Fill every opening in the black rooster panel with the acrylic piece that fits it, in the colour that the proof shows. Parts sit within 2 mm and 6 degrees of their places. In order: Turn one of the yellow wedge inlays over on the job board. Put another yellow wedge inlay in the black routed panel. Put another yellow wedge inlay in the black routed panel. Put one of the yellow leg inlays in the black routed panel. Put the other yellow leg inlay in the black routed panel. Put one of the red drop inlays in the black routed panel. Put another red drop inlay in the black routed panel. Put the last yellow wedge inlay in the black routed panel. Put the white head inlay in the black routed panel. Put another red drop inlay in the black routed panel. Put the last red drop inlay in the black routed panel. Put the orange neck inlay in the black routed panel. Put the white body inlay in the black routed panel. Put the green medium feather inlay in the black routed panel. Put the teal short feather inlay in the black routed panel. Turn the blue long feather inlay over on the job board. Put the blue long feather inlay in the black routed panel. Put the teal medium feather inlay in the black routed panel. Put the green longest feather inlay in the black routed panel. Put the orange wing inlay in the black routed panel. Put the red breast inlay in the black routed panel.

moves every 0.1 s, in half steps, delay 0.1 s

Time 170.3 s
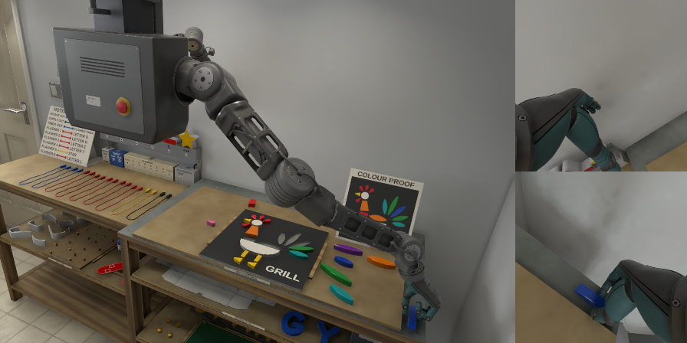C523 R623678434486599506592515464010t515528625i515563626m506543574r490540566e525588442 L454566625500600500458500409096t515512623i521394624m504394625r487393622e357547612

Rt500506500i501493500
Rt500502499i500497499
Rt500509498i501491497m500500499r500500499
R500502500t501517495i502484494m501500497r500500497
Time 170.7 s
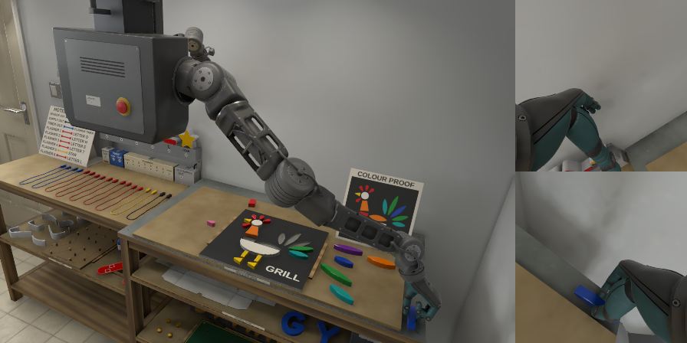C523 R623678434486599506592515464007t515530625i515561626m506543574r490540566e525588442 L454566625500600500458500409096t515512623i521394624m504394625r487393622e357547612

Rt502522492i504480492
Rm500500497r500500497
Rt502521493i503479492m500500497r500500497
R500496500t503520493m500500497r500500497
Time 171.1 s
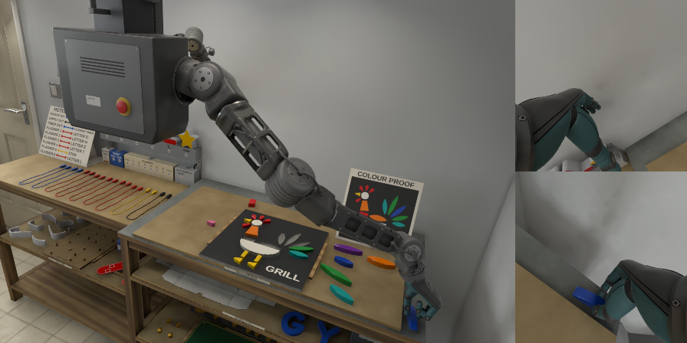C523 R623678434486599506592515464005t514532624i516560626m506543570r490540562e525588442 L454566625500600500458500409096t515512623i521394624m504394625r487393622e357547612

R500488500m500500497r500500497
R500474500
R501462498m500500497r500501497
R489454507502492501500e479482453
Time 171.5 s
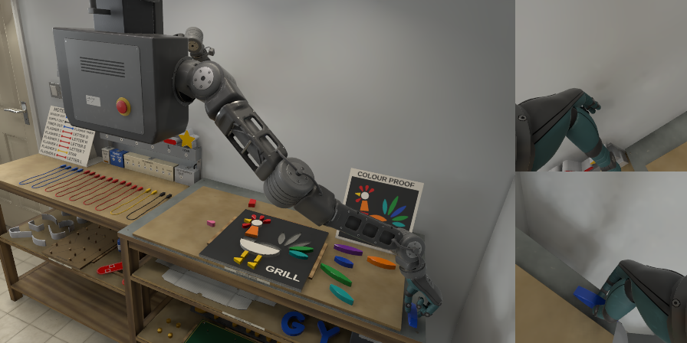C523 R623674434486599506592515464005t515532624i515560626m507544567r490540559e523587438 L454566625500600500458500409096t515512623i521394624m504394625r487393622e357547612

R469452524502476501500m500500497r500501498e459480435
R441462543500458500500
R420482557500446500500m500501498r500501499
R416504561502444501500
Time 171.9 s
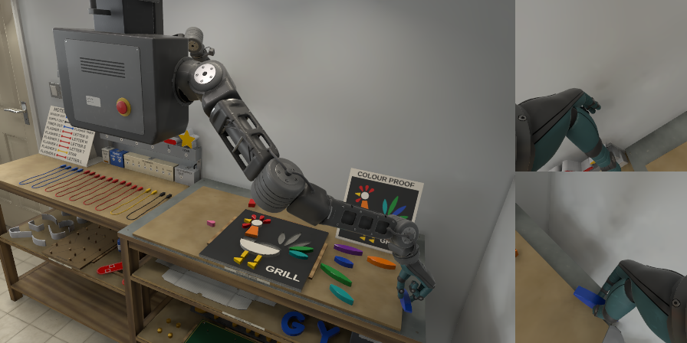C523 R612666442485599501598515489005t515532624i515560626m507544564r490542557e512584425 L454566625500600500458500409096t515512623i521394624m504394625r487393622e357547612

R427524554502450501500
R452534539502464501500
R477534520502482501500
R495524506
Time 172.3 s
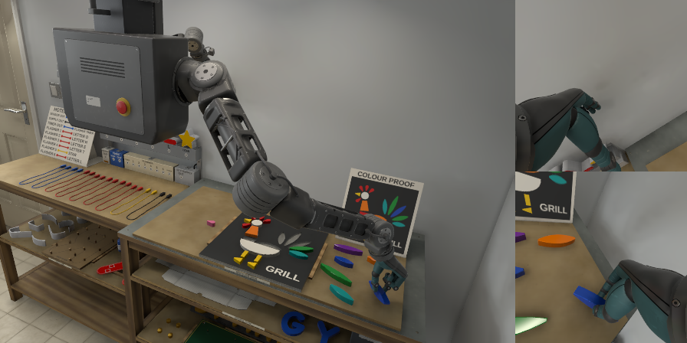C523 R601672450484599498598516514006t515532624i515560626m507545564r490542556e506585422 L454566625500600500458500409096t515512623i521394624m504394625r487393622e357547612

R500516500
R500510500
R500508500
R500506500
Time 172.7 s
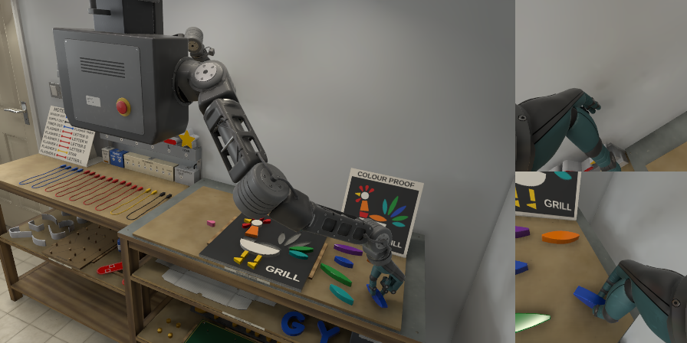C523 R601674450484599498598516515006t515532624i515560626m507545564r490542556e507586423 L454566625500600500458500409096t515512623i521394624m504394625r487393622e357547612

R500504500
R500502500
R500502500
hold
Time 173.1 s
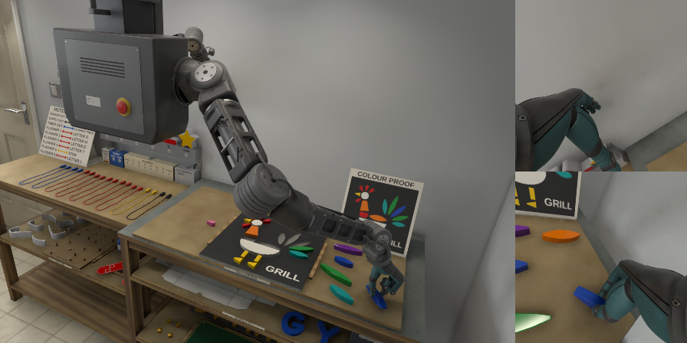C523 R601675450484599498598516515006t515532624i515560626m507545564r490542556e507586423 L454566625500600500458500409096t515512623i521394624m504394625r487393622e357547612

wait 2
Rt502510497i502489496
R500500500498502499500t500499500i500499500
R500500500500500500500t500498500i500502500
R500500500t500497500i499504500
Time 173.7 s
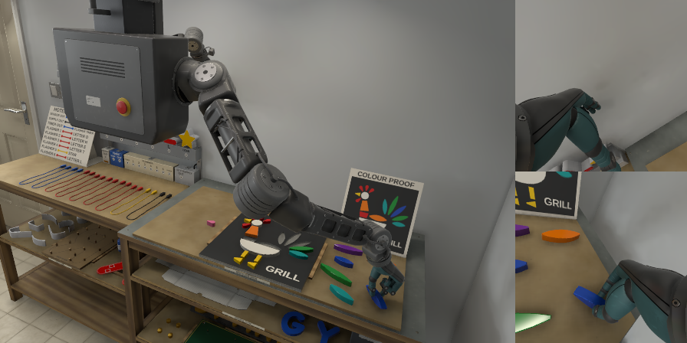C523 R601675450485599498598516514008t515530624i515561626m507545564r490542556e507586423 L454566625500600500458500409096t515512623i521394624m504394625r487393622e357547612

R501496498t500495500i499508500m500500502r500499502
R501492498t500495500m500499505r500499505
R500484500t500497500i500503500m500499504r500499505
R500478500t500501500m500498505r500499506
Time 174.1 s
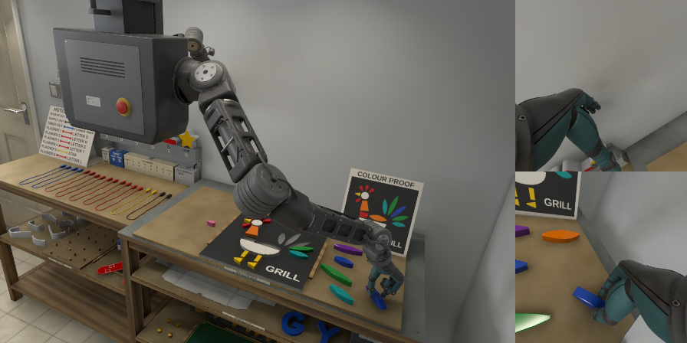C523 R601674450484599498598516514017t514525624i514569626m507544567r490541560e507586422 L454566625500600500458500409096t515512623i521394624m504394625r487393622e357547612

R500474500m500498504r500499505
R502476501
R500484500m500500502
R500494500
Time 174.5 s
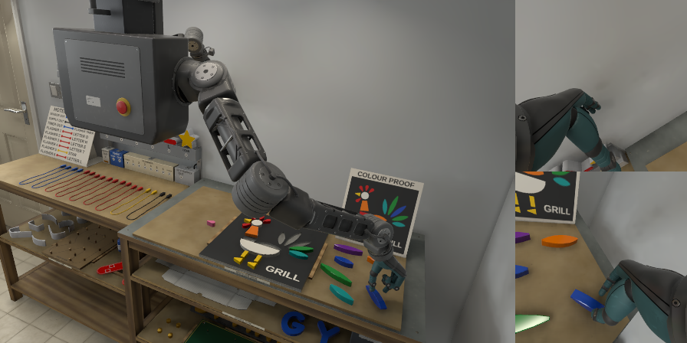C523 R601669450484599498598516515014t515526624i515569626m507541571r490540565e506584421 L454566625500600500458500409096t515512623i521394624m504394625r487393622e357547612

hold
Rm499501501
Rt500505500i500493499m499502502
R500496500
R500490500t500505500
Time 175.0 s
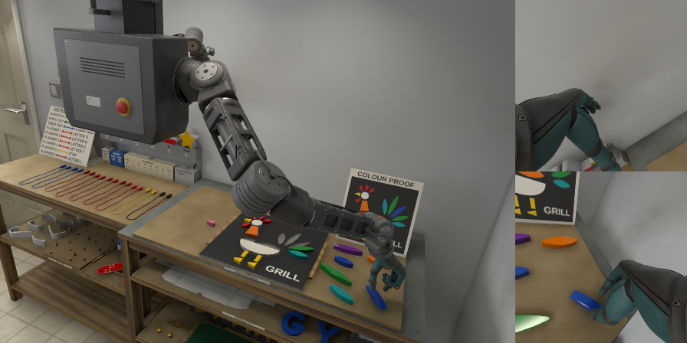C523 R601669450484599498598516515010t515529624i515565626m506543573r490540566e506584421 L454566625500600500458500409096t515512623i521394624m504394625r487393622e357547612

R498484496499502494500t501508498i501492498
R495480493501506488500t501500500i500499500
R489486491502508484500t501508498i501492498m500500499r500500499
R487494490502510481500t500497501i500503501m500500501r500500501
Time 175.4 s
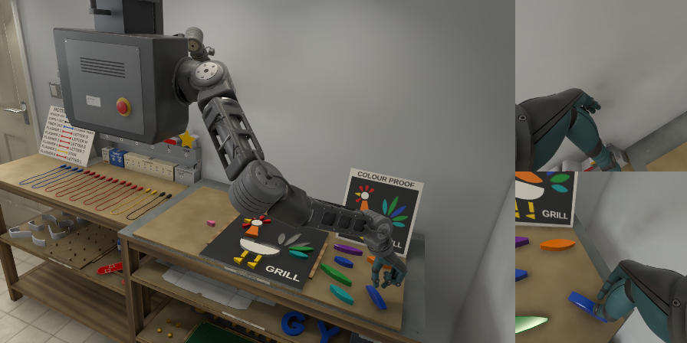C523 R601665449489599499599511512003t516534624i516559625m506544574r490540565e501584418 L454566625500600500458500409096t515512623i521394624m504394625r487393622e357547612

R489506491501510483500t499498501m500500501r500500501
R489512494501508486500t499496501
R496512499500504490500
R498512499
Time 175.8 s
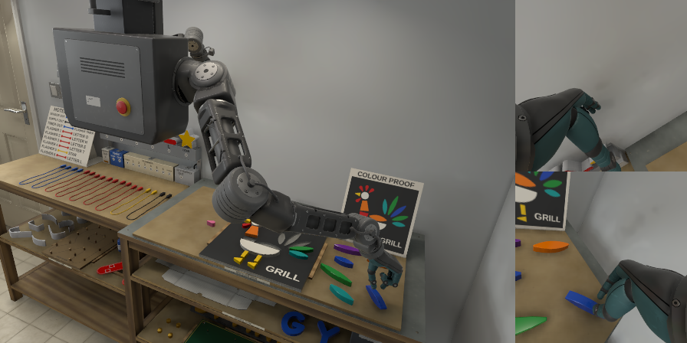C523 R599666448501600500600499506005t515533624i516561625m506544575r490540566e493589419 L454566625500600500458500409096t515512623i521394624m504394625r487393622e357547612

R501508498
R500506500
hold
hold
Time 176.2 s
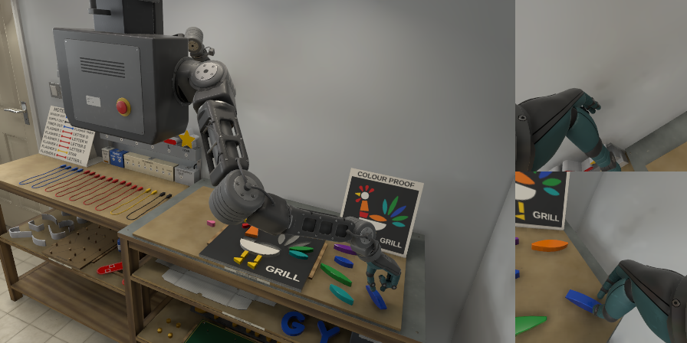C523 R599668448502600500600498506005t515533624i516561625m506544575r490540566e493589419 L454566625500600500458500409096t515512623i521394624m504394625r487393622e357547612

hold
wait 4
R497508498500492500500e509484492
R494518498500486500500
R495520496498488499500
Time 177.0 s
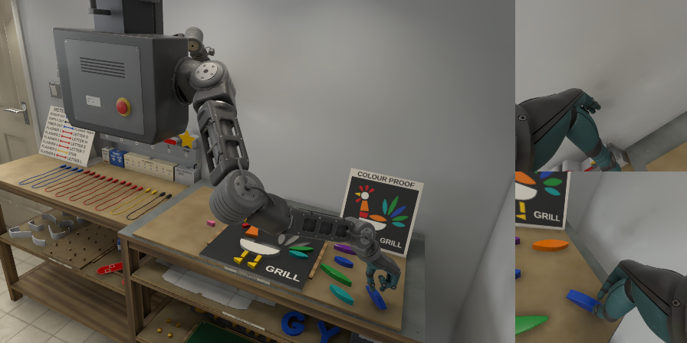C523 R599669448502600500600498509005t515533624i516561625m506544575r490540566e495587418 L454566625500600500458500409096t515512623i521394624m504394625r487393622e357547612

R497518500
R499514502
R500508500
hold
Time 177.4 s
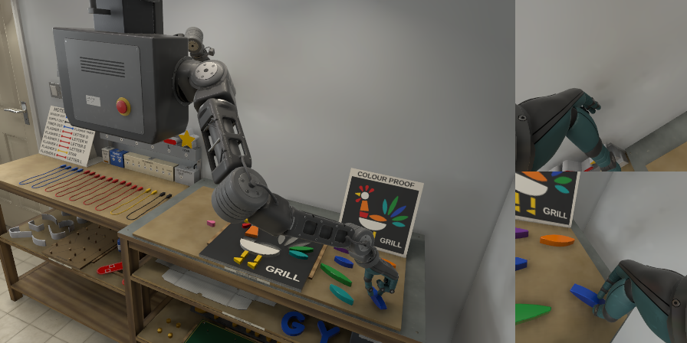C523 R599672447502600500599498513004t515533624i516560625m506544575r490540566e495587419 L454566625500600500458500409096t515512623i521394624m504394625r487393622e357547612

Ri499502501
R502506501500500503500
R507506501i499503501
R509506502
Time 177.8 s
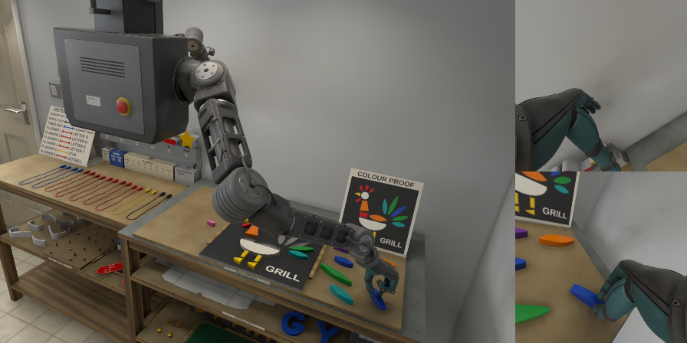C523 R599672448502600500599498513004t515533624i516559625m506544575r490540566e496587419 L454566625500600500458500409096t515512623i521394624m504394625r487393622e357547612

R508508503i499504501
R508506503
R510502500
R510500500
